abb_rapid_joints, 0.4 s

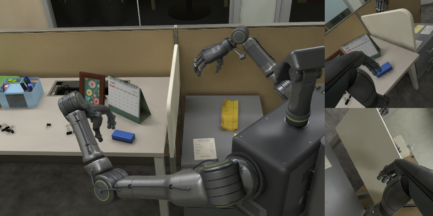R joints 44 39 91 64 -89 -49, 749 -346 294, 35 -7 -93, 40 91 9, 74, tips 18 9 148, 25 101 149, 5 102 149, -15 100 145, -33 103 130. L joints 53 30 79 65 -106 -34, 726 267 292, -8 -3 -100, -44 90 1, 66, tips 18 -13 148, 28 -97 149, 8 -97 149, -12 -48 79, -25 -47 71. Torso joints 576. Camera -376 795 1307, 63 -48 -61, -64 -77 -7
T_ROB_R: MoveAbsJ [43.8,38.9,91.0,64.4,-89.0,-48.7], vmax, fine, tool0;
T_ROB_R: g_MoveTo 74.4;
T_ROB_R: Set_thumb [17.8,9.4,148.2];
T_ROB_R: Set_index [24.7,101.1,149.3];
T_ROB_R: Set_middle [4.8,102.1,149.3];
T_ROB_R: Set_ring [-14.9,100.2,144.9];
T_ROB_R: Set_little [-33.0,102.6,129.9];
T_ROB_L: MoveAbsJ [53.3,30.1,78.9,65.1,-106.4,-34.0], vmax, fine, tool0;
T_ROB_L: g_MoveTo 66.3;
T_ROB_L: Set_thumb [18.3,-13.3,148.0];
T_ROB_L: Set_index [28.2,-97.4,149.1];
T_ROB_L: Set_middle [7.9,-97.3,149.0];
T_ROB_L: Set_ring [-11.8,-47.9,78.6];
T_ROB_L: Set_little [-25.3,-46.5,70.6];
Set_torso [576.0];

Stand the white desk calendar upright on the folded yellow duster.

T_ROB_R: MoveAbsJ [57.7,33.6,83.1,71.6,-94.3,-54.7], vmax, fine, tool0;
T_ROB_R: g_MoveTo 66.6;
T_ROB_R: Set_thumb [17.8,13.1,148.2];
T_ROB_R: Set_index [24.8,98.1,149.3];
T_ROB_R: Set_middle [5.0,99.0,149.3];
T_ROB_R: Set_ring [-14.9,98.5,144.9];
T_ROB_R: Set_little [-33.0,100.7,130.3];
T_ROB_L: MoveAbsJ [53.3,30.1,78.9,65.2,-106.4,-34.1], vmax, fine, tool0;
T_ROB_L: Set_thumb [18.0,-13.2,147.9];
T_ROB_L: Set_index [28.2,-97.6,149.1];
T_ROB_L: Set_middle [7.8,-97.4,149.0];
T_ROB_L: Set_ring [-11.9,-47.7,78.4];
T_ROB_L: Set_little [-25.7,-46.6,69.9];
